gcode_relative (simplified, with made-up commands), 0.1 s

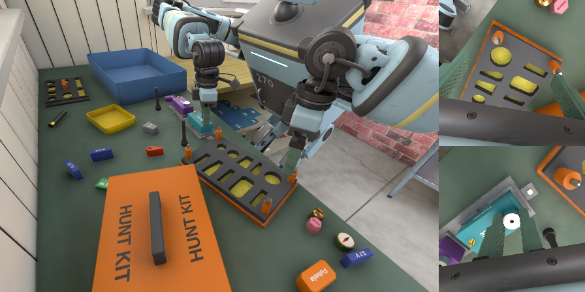R 413 -7 60, 0 -1 -100, 40 92 0, 20. L 382 314 138, -1 1 -100, 87 49 0, 110. Base. Camera 728 496 419, -48 -62 -62, -83 56 7

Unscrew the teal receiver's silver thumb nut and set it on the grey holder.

T1 G91 G1 X0.0 Y0.0 Z0.0 A0.1 B0.2 C11.1 S0.4
